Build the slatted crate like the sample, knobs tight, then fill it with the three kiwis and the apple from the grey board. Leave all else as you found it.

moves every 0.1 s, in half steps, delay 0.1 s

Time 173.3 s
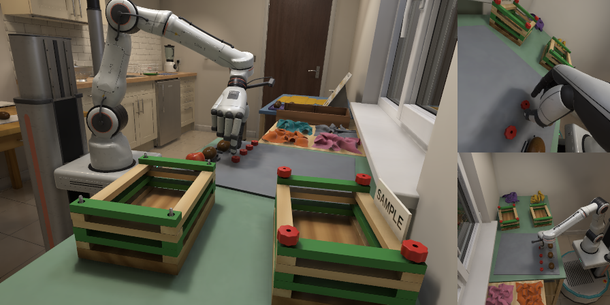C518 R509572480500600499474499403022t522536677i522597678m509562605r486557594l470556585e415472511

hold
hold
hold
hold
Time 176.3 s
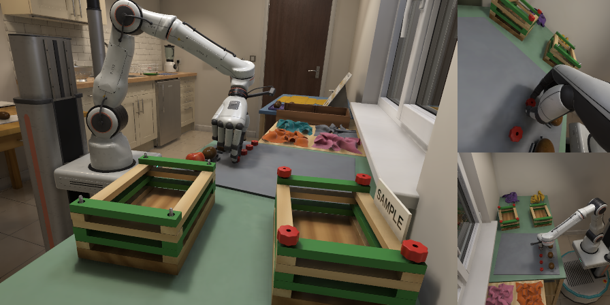C518 R509579478500600500473500404008t521545677i522588678m509562602r486557591l470556581e418473510

R495470488i501488497m500500496r500500496
R489452469t501512497m500500496r500501496l500501497
R481442442m500500496r500501496l500501497
R476438423
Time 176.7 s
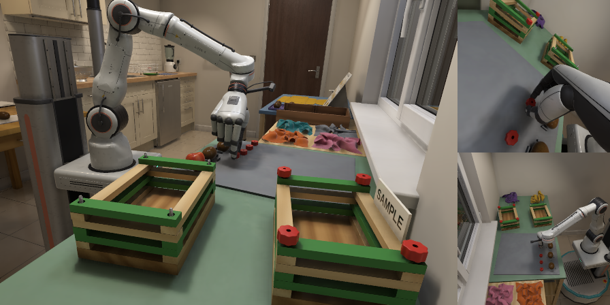C518 R508573475500600500473500404008t522546676i522589678m509562597r486557586l470557577e415472510

R473442414m500500496r499501496l500501497
R471446411
R472446410m500501496r499501497l500501498
R474446412r500502498
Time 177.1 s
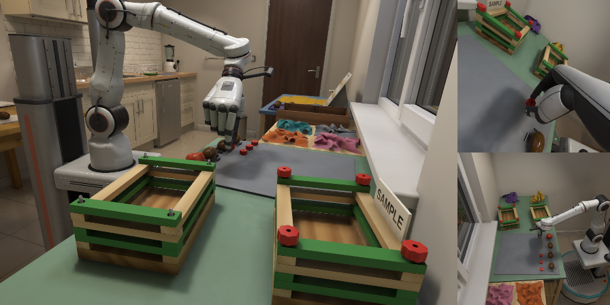C518 R503561457500600501473501404008t522546676i522589678m509562592r486558581l469558574e408471507

R472446410
R471450409
R471454409m500501499r499502499
R471464406
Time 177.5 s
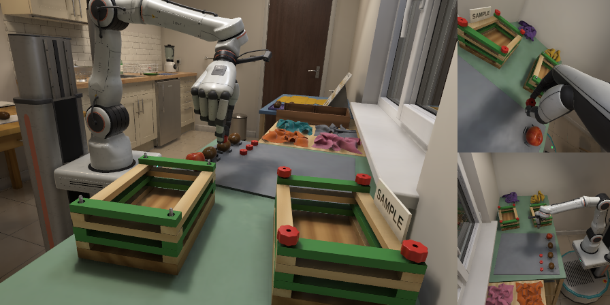C518 R497549438500600502473502404009t522546676i522589678m509563589r486560580l469559573e405470505

R470478401
R471490409497502500500
R476500420
R482506439
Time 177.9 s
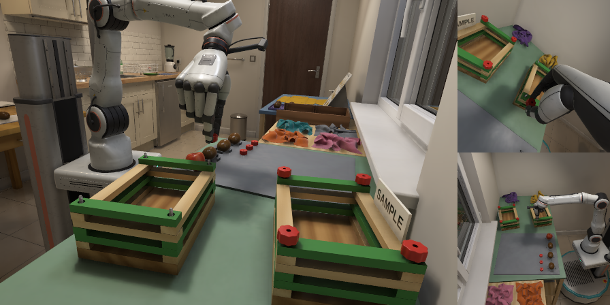C518 R491544418500600502473502404009t522546676i522589678m509564589r485561579l469559573e406471502

R488518465
R495516485
R499508498
hold
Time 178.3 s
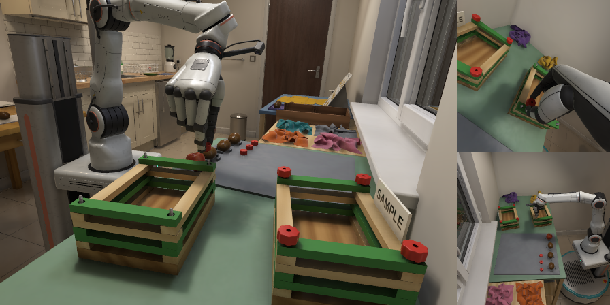C518 R488547408500600502473502404009t522546676i522589678m509564589r485561579l469559573e407471499

R498500501497500500500
hold
hold
hold
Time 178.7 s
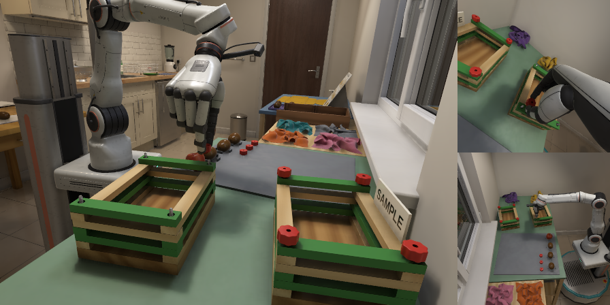C518 R488547408500600500473500404009t522546676i522589678m509564589r485561579l469559573e407471500

hold
hold
hold
R500498503
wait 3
R501500502
R504502505
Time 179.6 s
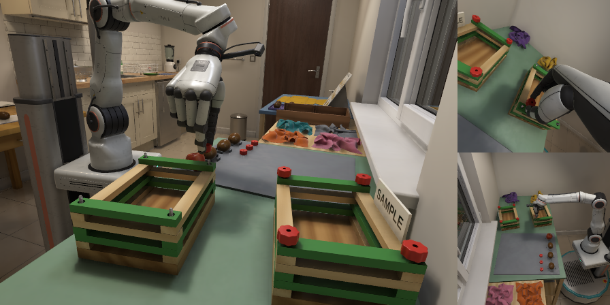C518 R488547409500600500473500404009t522546676i522589678m509564589r485561579l469559573e407471500

R507506505
R507506505
R507506505
R507506505
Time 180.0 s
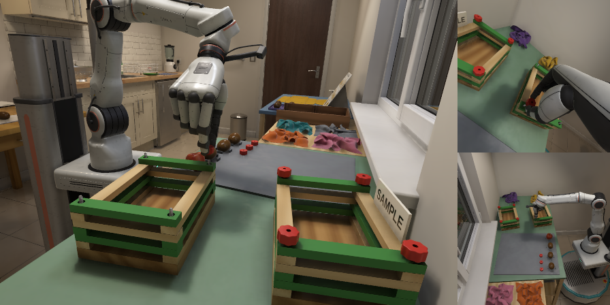C518 R490549409500600500473500404009t522546676i522589678m509564589r485561579l469559573e408471499

R505506503
R505506503
R503506503
R500506500
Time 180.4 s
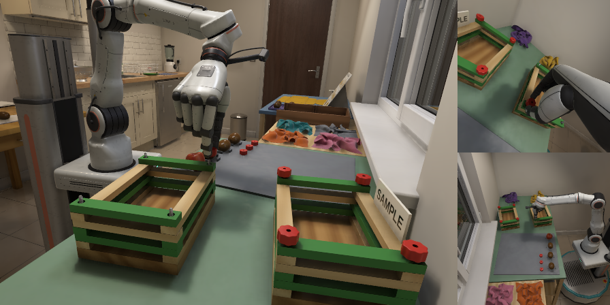C518 R491550410500600500473500404009t522546676i522589678m509564589r485561579l469559573e409472499

R496506498
R496504498
R496502498
R496502498
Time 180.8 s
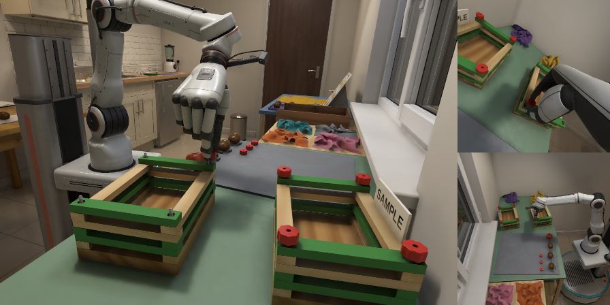C518 R491552410500600500473500404009t522546676i522589678m509564589r485561579l469559573e409472499

R494504500
R497506500
R498506501
R500506503
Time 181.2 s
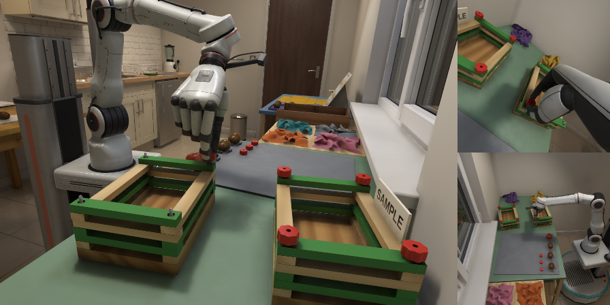C518 R490553409500600500473500404009t522546676i522589678m509564589r485561579l469559573e409472499

R500504503
R501504502
R500504500
R498498501
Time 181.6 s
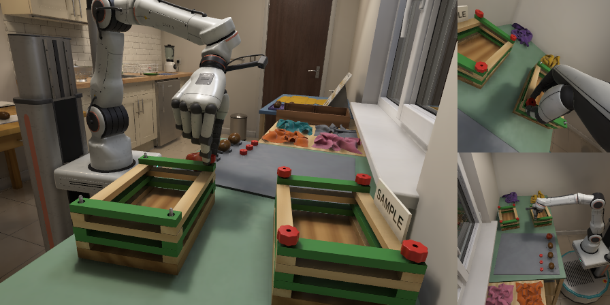C518 R491554409500600500473500404009t521546676i522589678m509564588r485561579l469559573e409472499

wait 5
Ri502489497
Rt501504499i501496499m500500502r500499501l500500501
Rt500495500i500505500m500499503r500499503l500499503
Rt497495500i502504500m500499504r500499504
Rt491498500i508502500m500500504l501499503
Rt485504500i514496500m500500503r500500502l501500502
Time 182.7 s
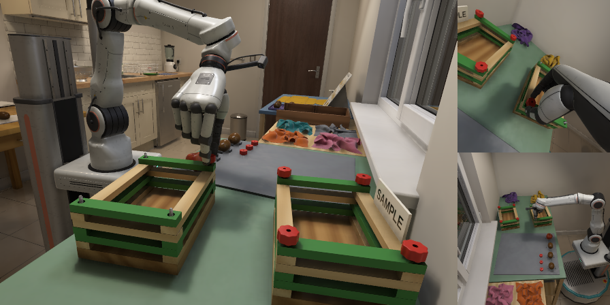C518 R491554410500600500473500404014t521543676i522593678m509563591r486560582l468558575e409472499

Rt484508500i516492500m500500503r500500502l501500502
Rt489509500i510491500l501500502
Rt499510500i502491499m500500502r500500502
Rt506511499i495490498
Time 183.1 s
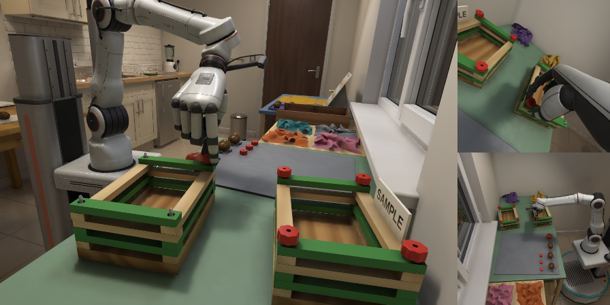C518 R491554410500600500473500404004t503549677i540586678m509563595r486560585l469558578e409472499

Rt509511498i494489497l500500501
Rt510507499i495493498m500500501r500499501
Rt510506499
Rt511506499i495494497
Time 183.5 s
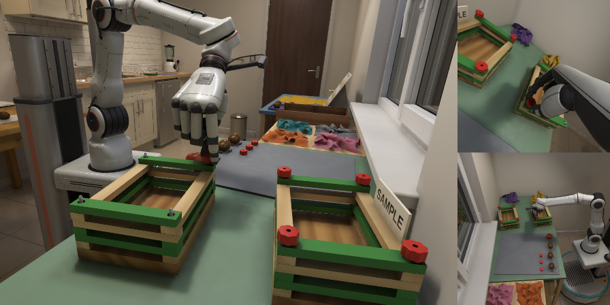C518 R491554410500600500473500404000t505554676i537582678m509563597r486559587l469558579e409472499

Rt512506498i494494497l501500501
R500500503501500502500t513507498i493494497m500500501
Rt514508497i493493497
R498498501t513509497i493491497
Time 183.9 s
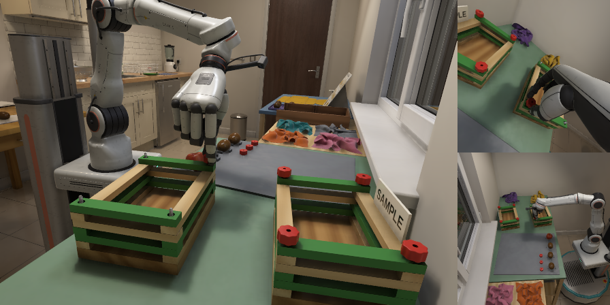C518 R491554410500600500473500404004t510549676i532587679m509563597r486559587l469558580e410472499

Rt513510497i494489497r500500501
hold
Rt504499499i497500499
Rt501496499i499503499
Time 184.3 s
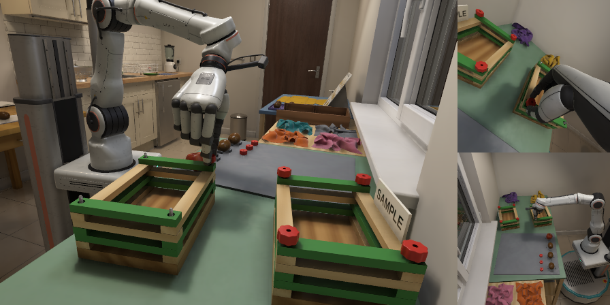C518 R491554410499600500473500404009t520546677i523590679m509563598r486559588l469558580e410472499

Ri500503499
Rt494498500i505501500
Rt487502500i512498500
Rt483507500i516493500
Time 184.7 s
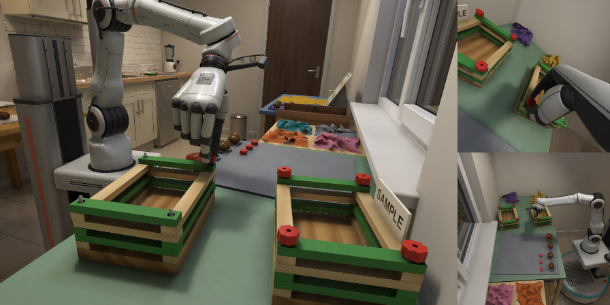C518 R491554410499600500473500404015t520542676i523593678m509563598r486559588l469558580e410472498

Rt486509500i513492500
Rt495509500i505491499
Rt504510499i498490498
Rt509511499i494489497
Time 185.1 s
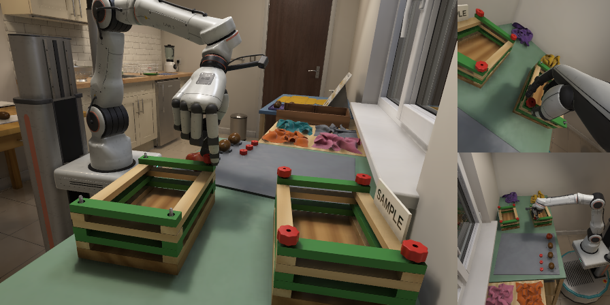C518 R491554410499600501473500404002t502551676i540585678m509563598r486559588l469558580e410472498

Rt510507500i495492498
Ri495492498
Rt511506499i495493497
R498500501t512506498i494493497
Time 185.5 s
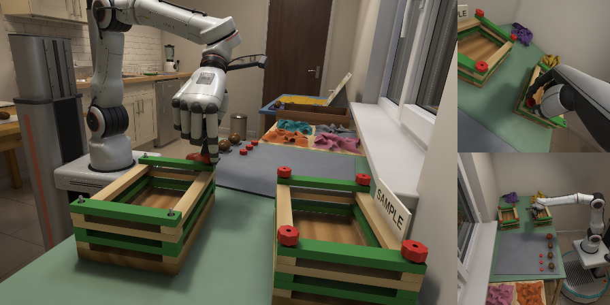C518 R491554410499600500473500404000t505553677i537583679m509563598r486559588l469558580e410472498

Rt513507498i493493497
Rt513508497i492492496
Rt513509497i493491497
Rt512510496i494489496
